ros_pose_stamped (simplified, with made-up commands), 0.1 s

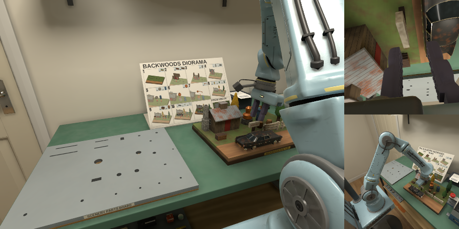R 450 -201 110, 0 21 -98, -100 -3 -1, 26. Base. Camera -37 245 370, 88 -26 -39, -29 -96 -3
pose: {position: {x: 0.4504, y: -0.2006, z: 0.1099}, orientation: {x: -0.713, y: 0.694, z: 0.073, w: 0.076}}
gripper: {position: 0.0260}
base: {forward: 0.0000, left: 0.0000, turn_left: 0.000}

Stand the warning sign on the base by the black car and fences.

pose: {position: {x: 0.4438, y: -0.1969, z: 0.1519}, orientation: {x: -0.713, y: 0.694, z: 0.074, w: 0.076}}
gripper: {position: 0.0660}
